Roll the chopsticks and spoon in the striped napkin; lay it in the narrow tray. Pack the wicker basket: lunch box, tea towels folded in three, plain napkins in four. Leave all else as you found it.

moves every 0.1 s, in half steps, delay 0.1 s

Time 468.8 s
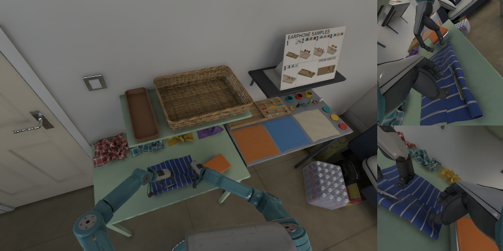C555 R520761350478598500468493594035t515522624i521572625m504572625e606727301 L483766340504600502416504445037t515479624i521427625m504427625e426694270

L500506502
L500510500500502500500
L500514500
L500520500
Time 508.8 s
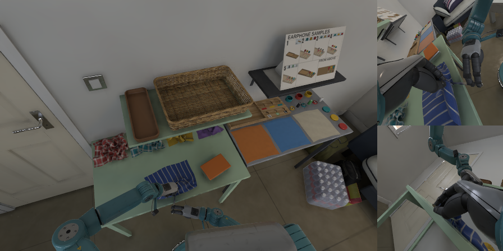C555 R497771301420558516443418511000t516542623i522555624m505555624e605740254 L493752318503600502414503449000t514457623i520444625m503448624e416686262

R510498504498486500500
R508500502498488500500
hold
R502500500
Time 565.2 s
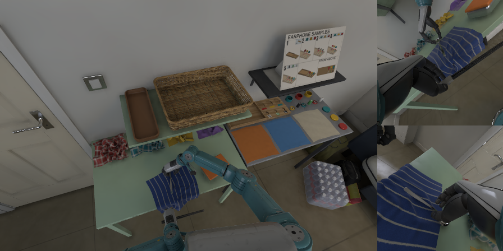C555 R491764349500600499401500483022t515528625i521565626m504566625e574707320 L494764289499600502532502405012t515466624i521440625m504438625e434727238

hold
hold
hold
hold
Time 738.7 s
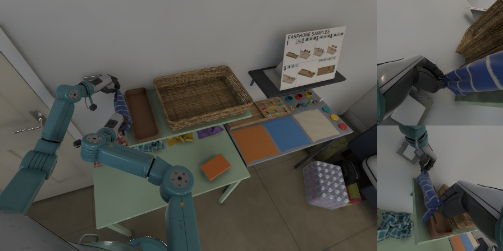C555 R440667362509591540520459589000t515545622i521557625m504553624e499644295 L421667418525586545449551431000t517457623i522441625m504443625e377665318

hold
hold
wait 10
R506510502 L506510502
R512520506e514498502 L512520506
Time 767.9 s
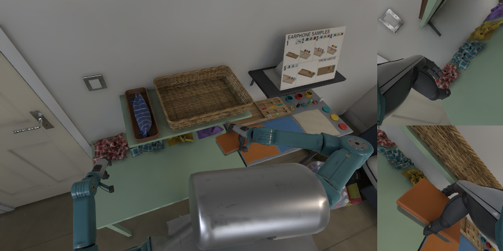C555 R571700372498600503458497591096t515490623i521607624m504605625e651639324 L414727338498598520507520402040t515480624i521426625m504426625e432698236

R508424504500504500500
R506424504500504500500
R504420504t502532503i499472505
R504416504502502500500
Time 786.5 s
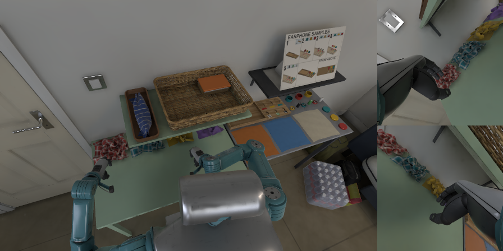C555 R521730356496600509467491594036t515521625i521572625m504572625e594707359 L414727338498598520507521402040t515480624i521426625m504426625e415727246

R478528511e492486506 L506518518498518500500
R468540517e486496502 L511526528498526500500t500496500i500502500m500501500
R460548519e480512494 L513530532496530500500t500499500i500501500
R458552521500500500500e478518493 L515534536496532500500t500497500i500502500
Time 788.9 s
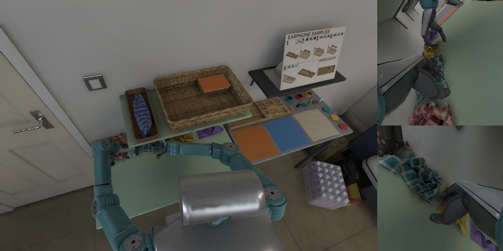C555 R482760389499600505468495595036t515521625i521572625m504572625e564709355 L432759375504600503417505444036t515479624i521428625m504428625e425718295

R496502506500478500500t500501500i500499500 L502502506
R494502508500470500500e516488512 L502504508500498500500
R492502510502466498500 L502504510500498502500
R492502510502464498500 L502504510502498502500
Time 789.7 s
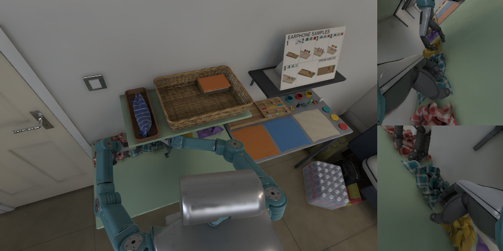C555 R479761393498600505430495571035t515522625i521571625m504572625e568706358 L432760378503600505418505442036t515479624i521428625m504428625e427717297

R492502510502464498500t500501500m500499500 L502506510
R492504510500464500500 L502506510502498500500
R490504508500462500500 L502506510502498502500
R490502510502462500500 L502506510502498502500
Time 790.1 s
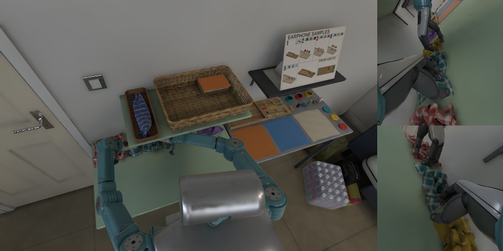C555 R477762395498600506414495550034t515523625i521571625m504571625e568704359 L433762380502600505419505441036t515479624i521428625m504428625e428717298

R492502510502464500500i500499501 L502508510
R492504510502468500500 L502510510502498500500
R490506508502472502500 L502510510
R492510506502480500500 L502512508500498502500
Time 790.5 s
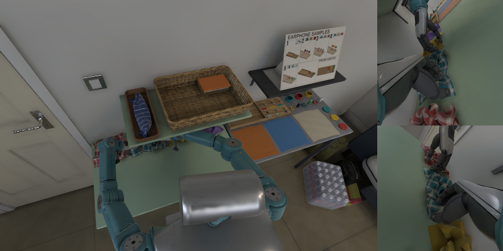C555 R475762397496600506404495527033t515523625i521571626m504571625e565703358 L433764383501600506420505440036t515479624i521428625m504428625e429717300

R496512504502486500500 L502514506
R496514504 L502516504
R496520502 L502518502
R498526502 L502520502
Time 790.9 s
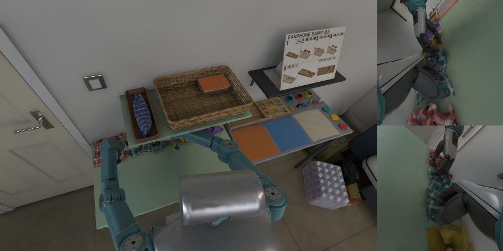C555 R474765398495600507402494519033t515523625i521571626m504571625e561705357 L434767384501600506420504440036t515479624i521428625m504428625e431717301

R498528502 L502524502
R498526502 L500522502
R498524502t500501500m500499500 L500518502
R498518500 L500512502t500497500i500502500m500501500
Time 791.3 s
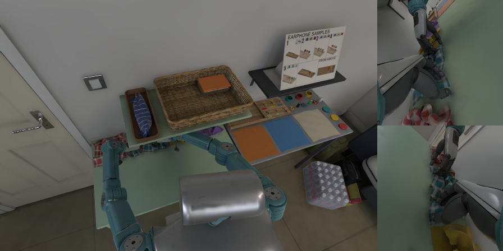C555 R473771398495600507402494519033t515523625i521570626m504571625e558707354 L434771384501600506420504440036t515479624i521428625m504428625e432717302

R500512500i501499499 L502508502t500492499i500505499m500502500
R500514500t500501500 L500510502t501490499i500506499m500503500
hold
Rt500502500 Lt500496500i500501500
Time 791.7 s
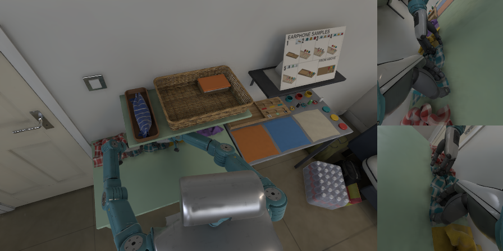C555 R473771398495600507402494519032t515523624i521569625m504570625e556707353 L434772384500600506420504440027t515474624i521433624m504430625e433716303

Rt500503499m500499500 L502508500t500496499i500502500m500502499
Rt501510498i499495499m500497499 Lt500497500m500502500
Rt502517496i499491498m500495498 Lt500498500i500500501
Rt502518496i499490498m500495499 Lt500500501
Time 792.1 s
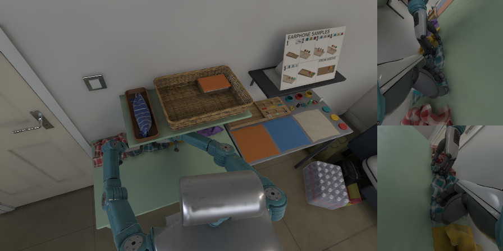C555 R473771398496600507402494519025t515527623i521567624m504568625e556707353 L434772384500600506420504440023t515472623i521435624m504432625e433716303

Rt502519494i500488497m500493498 Lt500496500i500502500m500502500
Rt501512496m500494499 Lt500495499
Rt500504499i500495499 Lt500496500m500502500
Rt500498502i500499501m500498501 Lt500498500
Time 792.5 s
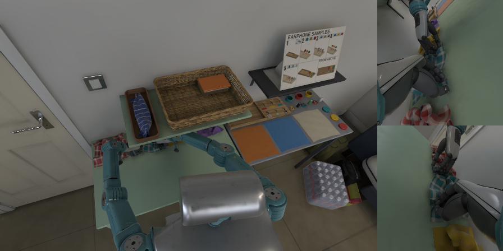C555 R473772398495600507402494519000t517545619i521556622m504562623e556708353 L434772384500600506420504440020t515471624i521437625m504434625e433717303

Rt500496502i500501501 Lt500495499i500502499m500502499
Rt500495503m500499501 Lt501494498i500503499m500503499
Ri500501501m500499500 Lt501489497i499506499m500504499
Rt499496502i500502502 L502506500t502484495i499509497m500505498
Ri500503502m500499501 Li499508498m500504499
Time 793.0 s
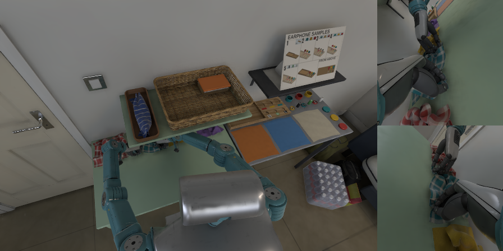C555 R473772398495600507402493519001t516542621i521556623m504560624e556708353 L434772384500600506420504440008t516463622i521441624m504438624e433717303

Rt499495502 Lt501493498m500503500
Rt500497501i500502501 Lt501493498i500506499m500503500
Rm500499500 Lt501491497i500507498m500503500
Rt500500501i500501501m500498500 Lt501488496i500509497m500504499
Rt500504499i500498499m500497499 Lm500504499
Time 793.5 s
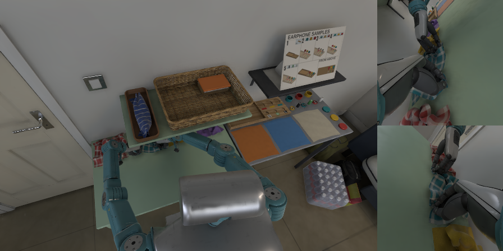C555 R473772398495600507402493519002t516540622i521556624m504559625e556708353 L434772384501600506420504440000t516459621i520444624m504443623e433717303

Rt501510496i500494498m500495498 Lt501485494i500512496m500505499
Rt502516493i499490496m501493497 Lt502483493i499514495m500505499
R502506500
Rt502516492i499489495m500493497 Lt503481492i499516494m500505498
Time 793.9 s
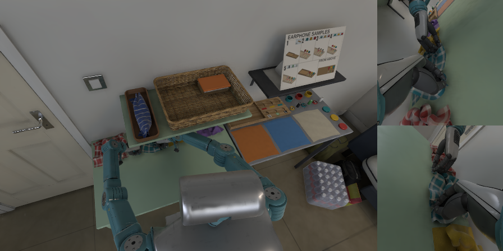C555 R473772398495600507402493519000t515544621i520553623m504557624e556708353 L434772384501600506420505440000t515458622i521444624m504446623e433717303

Rt503516492i500489495m500493497 Lt503480491
Rt503515493 Li500517493m501505498
Lt503479491m501505498
R502506500t504515493i499488495m500496498
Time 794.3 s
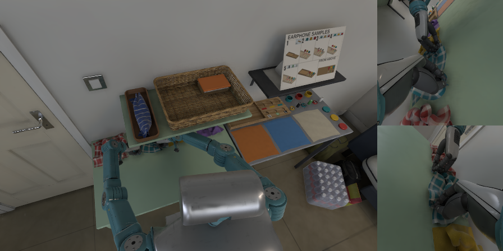C555 R473772398495600507402493519000t514548620i521552623m504553623e556708353 L434772385501600507420505440000t516457622i523446624m504447623e433717303

Lt502479490m500506497
Rm500495498 Lt502479490i495516493
Rt504515493
Ri498488495
Ri498487495
hold
R504504498498500498500t504516492i498487494m501495498 L500502498
R506500492496498498500 L502498494498500500500
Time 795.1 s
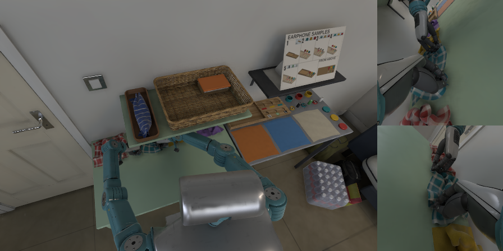C555 R473772398495600507402493519000t514548620i522551624m504551622e556708353 L434772384501600506420505440000t516457622i524446625m504447623e433717303

R508494488494498498500e510490510 L502492488496502498500
R508488484492498498500t504517492e514488512 L504484484496502496500
R510484484494496498500 L506482480496502496500m500506498
R510486480494496498500 L505488478496502498500
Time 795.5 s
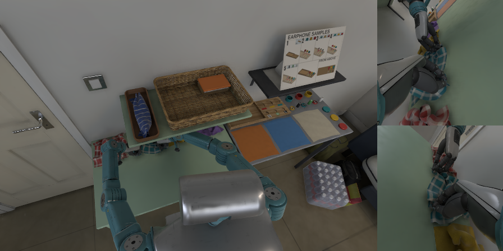C555 R474770396496600503402495518000t514548620i523551624m504551623e559706355 L435770382502600504420504441000t516457622i523446625m504447623e432717301

R513488478496496498500m500495498 L505490474
R517492470498494498500i496487494 L505494466498502500500t503478490i496517492m501506497
R523496461500494498500 L505496456
R527498455500494500500t504516492i498485493 L505496450498504500500
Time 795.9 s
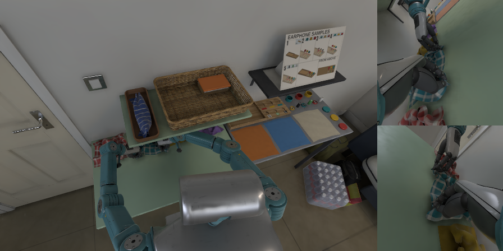C555 R477768391497600501401497514000t514550620i522552624m504550622e565706357 L436768376503600502419503442000t515457622i522446625m504448624e429721295

R533496451498492500500 L505496442
R537496445498492500500 L505498436500504498500i501519492
R539498443498492500500m501495498 L504498430500506498500
R541498441498490500500 L504498428498506500500m501506497
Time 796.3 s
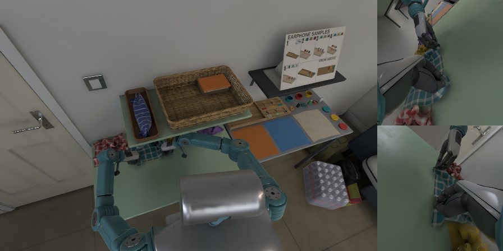C555 R484767381497600500400497509000t515550620i524551624m504550623e577707359 L437767364503600502418503443000t514456622i518445625m504448623e424727283

R541498443500490498500i495487494e548498503 L504498432498504500500t505477489m501506497
R539498445500492498500e544496501 L502500434500504500500
R533498451498492500500i497486493e538498499 L501500440500504500500
R531500455498492500500t504513493i502485493m500496498 L501500446498504500500
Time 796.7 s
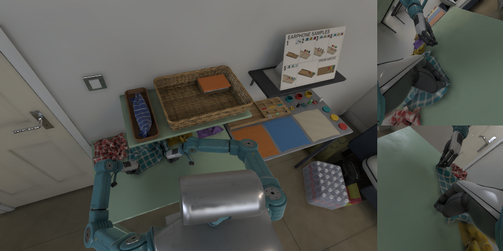C555 R492766368497600501400497503000t513550620i518554625m505550623e588707360 L438766349502600502416503446000t514457623i517444625m504448624e420729269

R525500463t503506497i503489496m499499500 L501500458
R519500472500496498500t502497500i503495499m499502501 L501500468500502498500
R512500484t501491502i500501501m499504502 L502500480500502498500
R504500494t501491502i500501501
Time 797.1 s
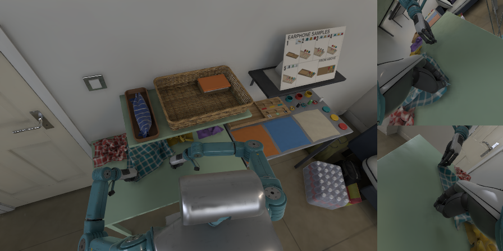C555 R498766360498600500400498499000t514549620i522553625m503550623e594708359 L438766340502600502415503448000t514457623i517444625m504448624e418729260

L500500498
hold
Rt500493502i500498500m500499501
Rt500496502m501497501
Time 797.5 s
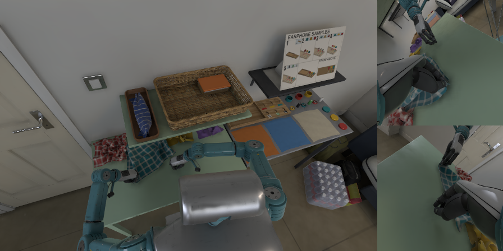C555 R498766359498600500400498499000t515541622i522554626m503554625e594708359 L438766339503600501414503448000t514457623i517444625m504448624e418729259

Ri500498500m501497500
Rt500501501i500498500
Rt500502500
Rt500503500
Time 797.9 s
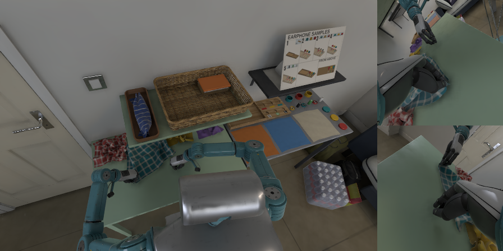C555 R498766359498600500400498499000t515537624i522552626m504551626e594708359 L438766339503600501414503448000t514457623i517444625m504448624e418729259

Rt500503501i500499500
Rt500503501m500499500
Rt500499500i499503499m500504499
R500498508500506500500t501496500i500507501m500506500
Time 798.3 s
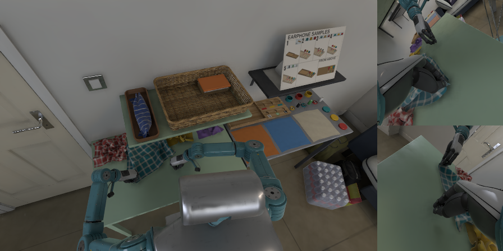C555 R498766360498600500400498499000t515540625i522551626m504551626e594708359 L438766339503600501414503448000t514457623i517444625m504448624e418729259

R500496518500512502500t501501500i500502500m500502500
R501492526500518502500t500496500i500505500m500505500
R501490532500522500500t500499500i500501499m500501500
R501490536500526500500t500493500i500507499m500507500
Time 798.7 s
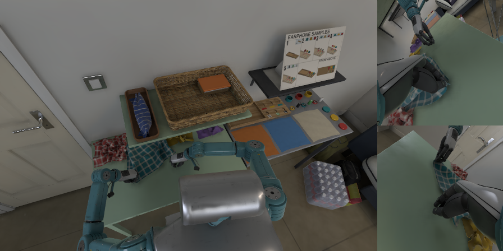C555 R498765364497600500400497508004t515537625i521556626m504556625e595708359 L438766339503600501414503448000t514457623i517444625m504448624e418729259

R501490540500528500500t500499500i500501500m500501500
R501492540500528500500t500494500i500506500m500506500
R501492540500526500500t500499500i500501500m500501500
R499494540502524500500t500493500i500507500m500507500
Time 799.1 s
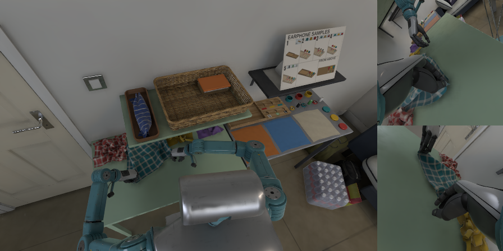C555 R498763372497600500404497528013t515533625i521561625m504561625e595708359 L438766339503600501414503448000t514457623i517444625m504448624e418729259

R499496542502524500500t500499500i500501500m500501500
R499496544500524500500t500494500i500506500m500506500
R501496544500524500500t500499500i500501500m500501500
R499496542502524500500t500493500i500506500m500506500
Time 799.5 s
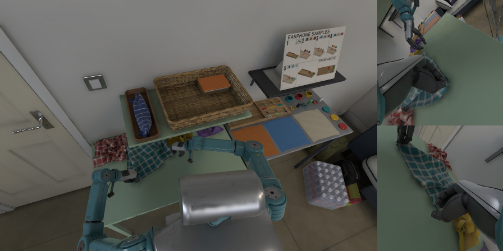C555 R498762381498600501411498545022t515528625i521566625m504566625e593708359 L438766339503600501414503448000t514457623i517444625m504448624e418729259

R499498540502522500500t500499500i500501500m500501500e488496504
R501500532500516500500t500494500i500506500m500506500
R501498524500512500500t500493500i500507500m500507500
R498498512
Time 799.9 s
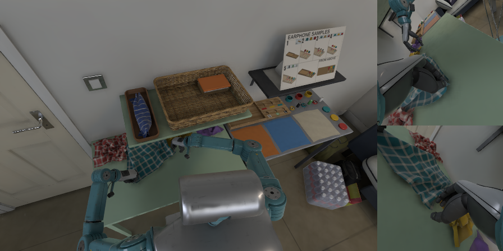C555 R499762389498600501418497557032t515524625i521570625m504571625e591708359 L438766339503600501414503448000t514457623i517444625m504448624e418729259

R498498504
R500500500
hold
hold
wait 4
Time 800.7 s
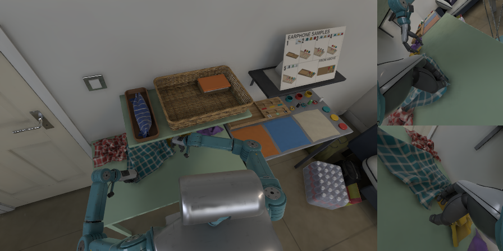C555 R498761390498600502419497558042t515518625i521575625m504576625e591708359 L438766339503600501414503448000t514457623i517444625m504448624e418729259

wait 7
R496500500500492500500
R494502500500482500500
R490502498500472500500
R488502498500464500500
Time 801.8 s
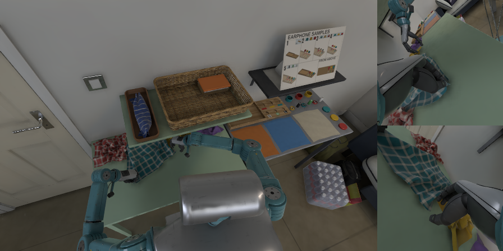C555 R498762390498600501414497551042t515518625i521575625m504576625e590707360 L438766339503600501414503448000t514457623i517444625m504448624e418729259

R488502498500462500500
R488502498500462500500
R488502496498464500500
R488502498498464500500
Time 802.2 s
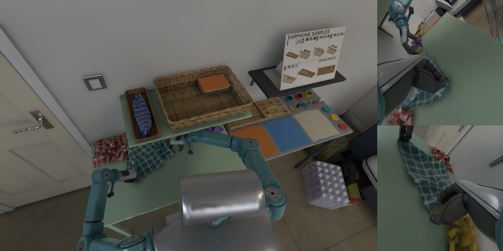C555 R495762389498600501403497526042t515518625i521575625m504576625e588705361 L438766339503600501414503448000t514457623i517444625m504448624e418729259

R488502498500462500500
R486502498500462500500
R488502498500462500500
R488504498500464500500t500499500i500501500m500501500
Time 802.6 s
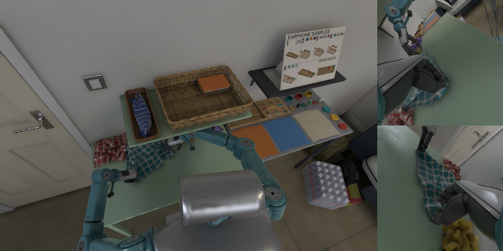C555 R492763389498600499400498499042t515518625i521575625m504576625e582705361 L438766339503600501414503448000t514457623i517444625m504448624e418729259

R488504498502466500500
R488504498502470500500
R492506498500478500500
R494508500500486500500
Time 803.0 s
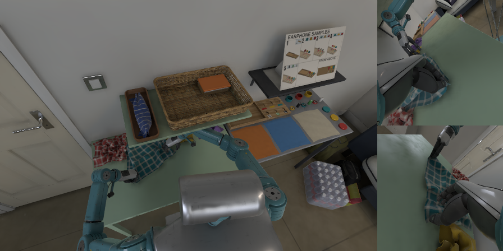C555 R490763388497600499403497475043t515518625i521576625m504576625e573706360 L438766339503600501414503448000t514457623i517444625m504448624e418729259

R496512500
R498516500500498500500
R498522500
R498526502
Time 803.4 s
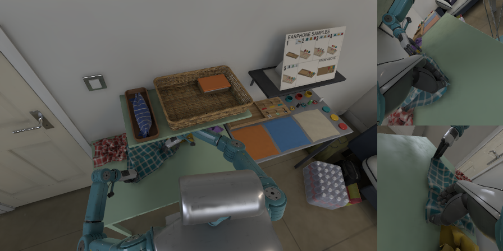C555 R489766388497600499404497471044t515518625i521576625m504576625e569706358 L438766339503600501414503448000t514457623i517444625m504448624e418729259

R498528502
R498526500
R498520500
R500514500
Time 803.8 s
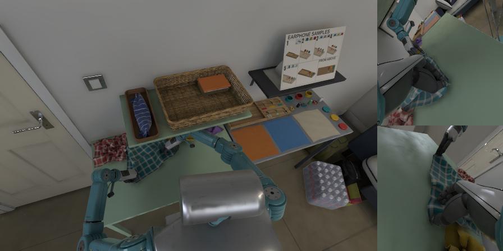C555 R488771389497600499404497471044t515517625i521576625m504577625e566709357 L438766339503600501414503448000t514457623i517444625m504448623e418729259

R502514500t500504500i500498500m500499500
Rt501509499i500495500m500497500
Rt501514498i499492499m500496499
Rt501515498i499492499m500495499
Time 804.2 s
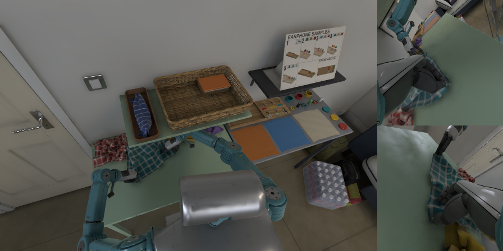C555 R488771389498600499404498471040t515519624i521573625m504575625e565708356 L438766338503600501414503448000t514457623i517444625m504448623e418729259

Rt501517497i500491498m500494499
Rt501510498i500494499
Rt500507498i500495499m500496499
Rt500501500i500498500m500497500
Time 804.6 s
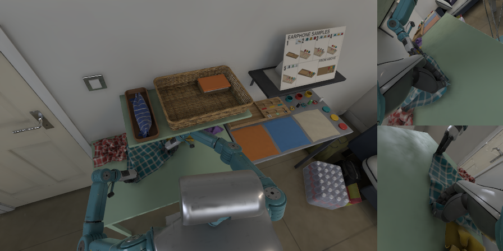C555 R488772389497600499404497471015t516536621i521563624m504569624e565709356 L438766338503600501414503448000t514457623i517444625m504448623e418729259

Rt499497502i500501501
Rt499495502i500502501m500500501
R504508500500500498500t499496502m500499501
Rt499495502
Rt500499501i500499500m500498500
R504508500t500501500i500497500m500498500
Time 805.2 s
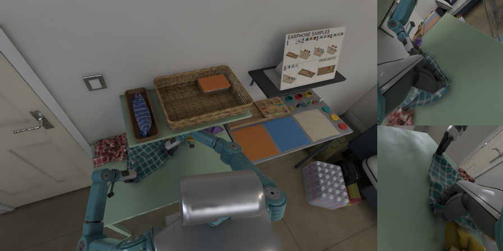C555 R488772389497600499404497471014t516536622i521563624m504566625e565709356 L438766338503600501414503448000t514457623i517444625m504448623e418729259

Rt500505499i500494499m500496500
Rt501509497i500492498m501495499
Rt501512496i500491497m501494498
Rt502513495i500490497m500494498
